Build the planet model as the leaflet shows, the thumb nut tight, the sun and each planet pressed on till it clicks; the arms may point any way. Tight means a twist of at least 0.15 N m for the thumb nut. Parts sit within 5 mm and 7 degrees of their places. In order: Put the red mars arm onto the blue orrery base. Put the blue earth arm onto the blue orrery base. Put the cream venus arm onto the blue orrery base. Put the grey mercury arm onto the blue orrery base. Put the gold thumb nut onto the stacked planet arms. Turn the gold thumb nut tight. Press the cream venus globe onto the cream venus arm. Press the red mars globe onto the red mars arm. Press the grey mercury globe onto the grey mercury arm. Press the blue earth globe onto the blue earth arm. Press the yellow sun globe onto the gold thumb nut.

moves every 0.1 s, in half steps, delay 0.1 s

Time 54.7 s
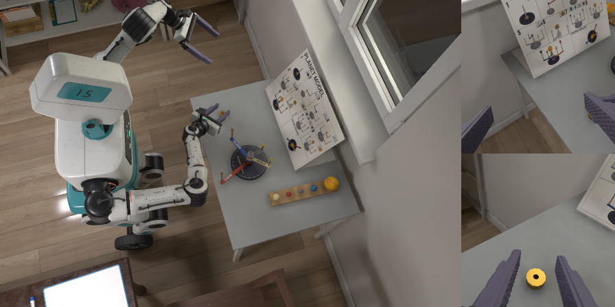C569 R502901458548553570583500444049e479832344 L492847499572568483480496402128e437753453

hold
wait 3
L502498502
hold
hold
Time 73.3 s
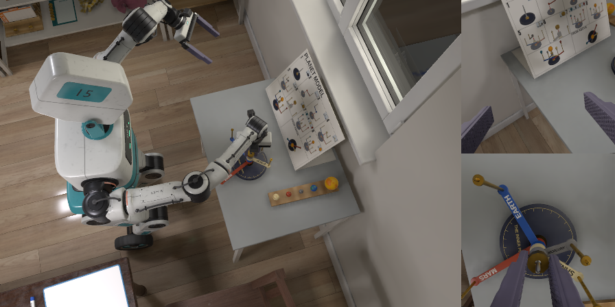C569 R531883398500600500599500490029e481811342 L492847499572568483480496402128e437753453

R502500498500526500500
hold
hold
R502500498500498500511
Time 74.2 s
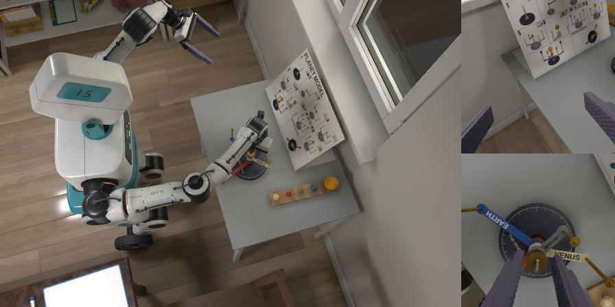C569 R531883398500600500592500460040e481811341 L492847499572568483480496402128e437753453

R498500502500492500500
R498500500500452500500e500494502
R498500500500406500500
R500500500500386500500
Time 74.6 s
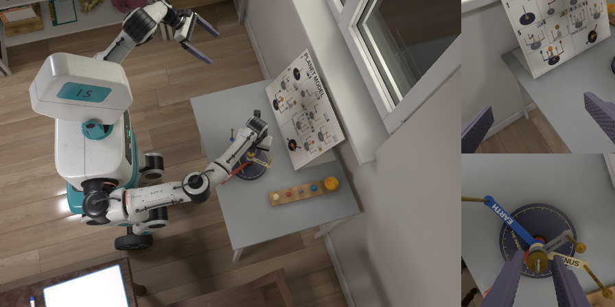C569 R531883398500600500599500484040e481811341 L492847499572568483480496402128e437754453

R500500500500384500500
R500500500500382500500e500502502
R500500500500382500500
R500500502500382500500
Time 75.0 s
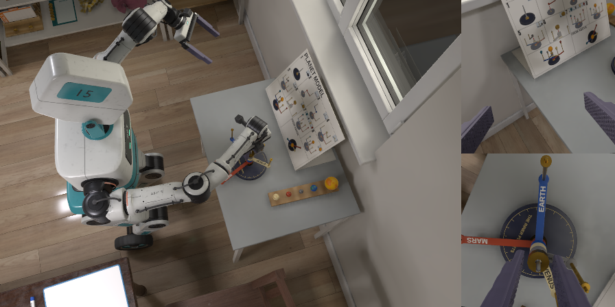C569 R531883398500600500575500566040e481812341 L492847499572568483480496402128e437754453

R500500500500382500500e501500504
R500500500500382500500
R500500500500384500500
R500502500500384500500e500502502
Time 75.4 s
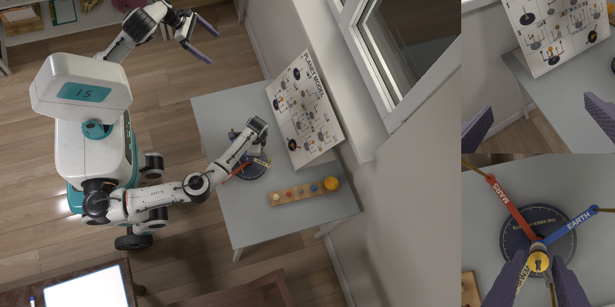C569 R531883398500600500496500600040e481812341 L492847499572568483480496402128e437753453

R500500500500382500500
R500498500500382498500
R500500500500382500500e500498500 Le500502500
R500500498500382500500
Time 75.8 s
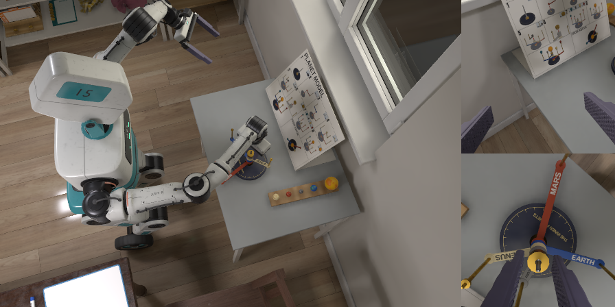C569 R531883398500600500420500560040e481813341 L492847499572568483480496402128e437753454

R500500500500384500500
R500500500500384500500
R500500500500382500500e500498502 Le500502500
R502500500500382498500
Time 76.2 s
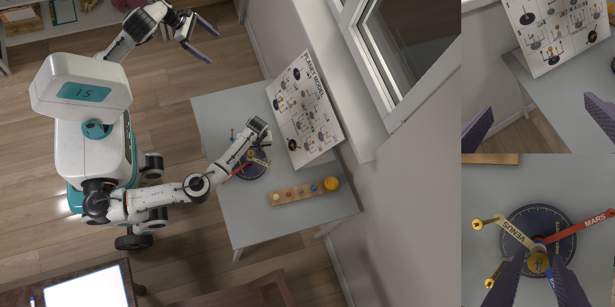C569 R531883398499600500403500476040e481813341 L492847499572568483480496402128e437753454

R500500500500382498500
R500500500500382500500
R500500500500384500500e498498502 Le500502500
R500500502500384500500
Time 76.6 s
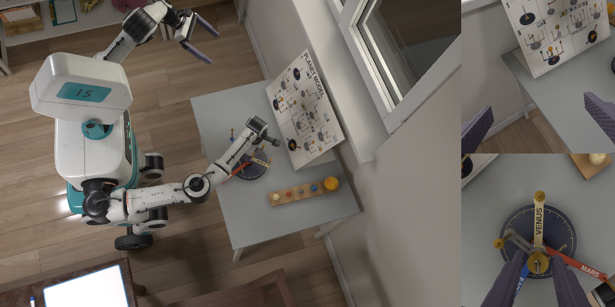C569 R531883398500600500457500410040e481813341 L492847499572568483480496402128e437753453

R500500500500382500500
R500500500500382500500
R500500500500390500460e500496500 Le500500500
R500500500500432500500
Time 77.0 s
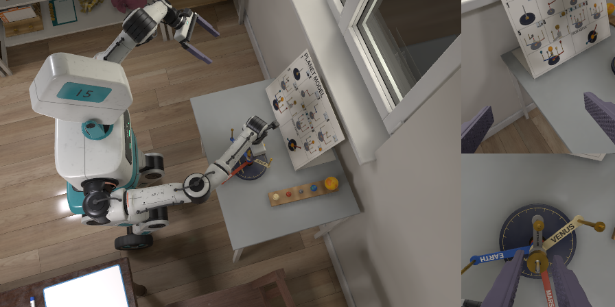C569 R531883398500600500542500409040e481814341 L492847499572568483480496402128e437754453

R500500500500476500500
hold
hold
hold
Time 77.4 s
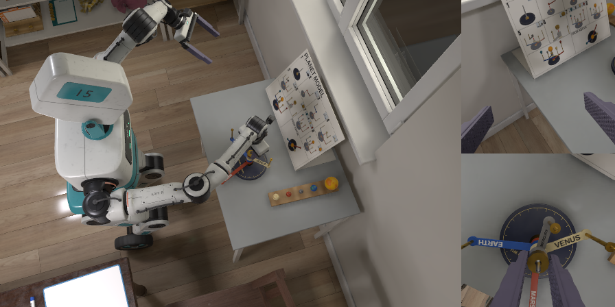C569 R531883398500600500560500420029e481813341 L492847499572568483480496402128e437754453

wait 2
R502500500500550500500
R502500500500598500500
R502500500500616500500
R502500500500618500500e502496498
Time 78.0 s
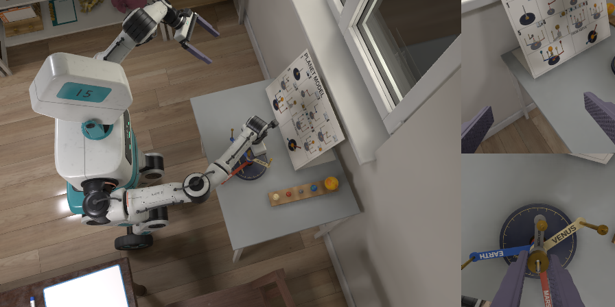C569 R531883398500600500527500404029e481814341 L492847499572568483480496402128e437754453

R502500500500618500500
R502500500500618500500
R502500500500618500500e500496500 Le500502500
R502500500500618500500
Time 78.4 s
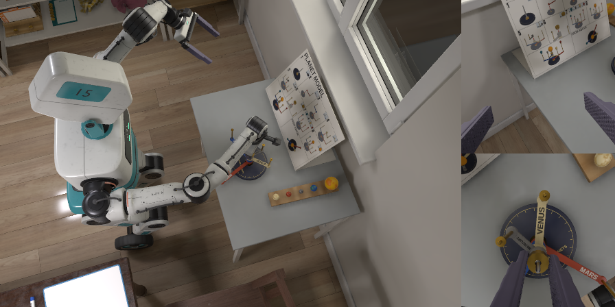C569 R531883398500600500443500418029e481814341 L492847499572568483480496402128e437753454

R502500500500618500500
R502500500500616500500e498496502 Le500502500
R502500500500616500500
R502500500500618500500
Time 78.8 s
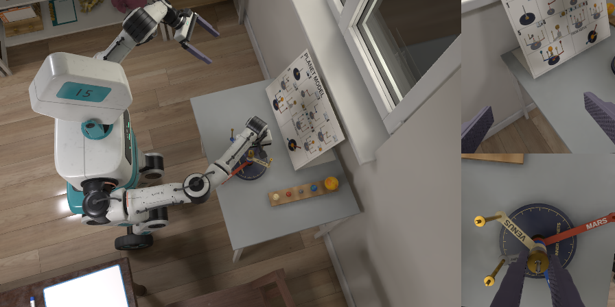C569 R531883398500600500400500492029e481813341 L492847499572568483480496402128e437753453

R502500500500618500500
R502500500500618500500e499494504 Le500502500
R502500500500618500500
R502500500500618500500
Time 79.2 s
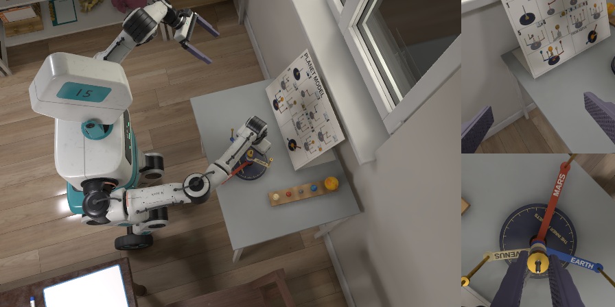C569 R531883398500600500431500572029e481812341 L492847499572568483480496402128e437754453

R502500500500618500500e499496504 Le500500498
R502500500500618500500
R502500500500618500500
R502500500500618500500
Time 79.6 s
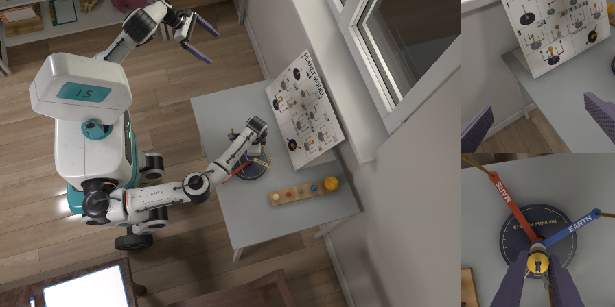C569 R531883398500600500512500599029e481812341 L492847499572568483480496402128e437754453

R502500500500618500500e498494500
R502500500500618500500 Le495496503
R502500500500618500500
R502500500500616500500
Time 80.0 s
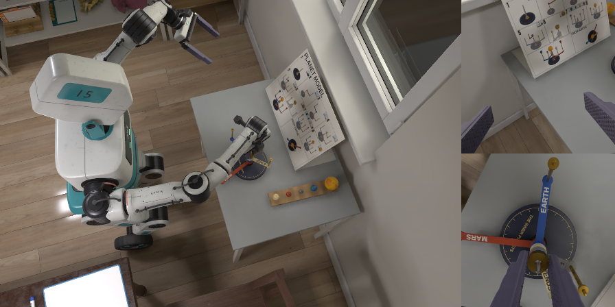C569 R531883398500600500585500553029e481811341 L492847499572568483480496402128e437754453

R502500500500616500500
R502500500500610500500
R502500500500570500500
hold
